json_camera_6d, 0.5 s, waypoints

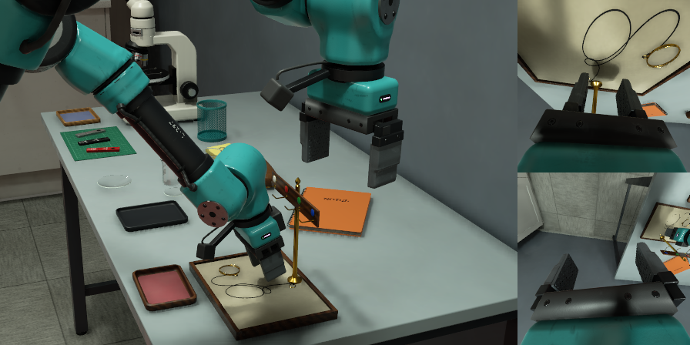R 103 -13 902, -1 93 37, -66 -28 70, 94. L 15 159 1357, 27 83 49, -42 -36 83, 46. Camera 698, 1 -93 -37
{"right": {"position": [0.103, -0.013, 0.902], "rotation": [-0.752, 0.234, -0.616, -0.659, -0.283, 0.697], "gripper": 0.094}, "left": {"position": [0.015, 0.159, 1.357], "rotation": [-0.867, 0.429, -0.254, -0.421, -0.358, 0.833], "gripper": 0.046}}

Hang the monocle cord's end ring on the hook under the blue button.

{"right": {"position": [0.103, -0.013, 0.902], "rotation": [-0.752, 0.234, -0.616, -0.659, -0.283, 0.697], "gripper": 0.094}, "left": {"position": [0.027, 0.168, 1.363], "rotation": [-0.795, 0.505, -0.336, -0.531, -0.312, 0.788], "gripper": 0.046}}
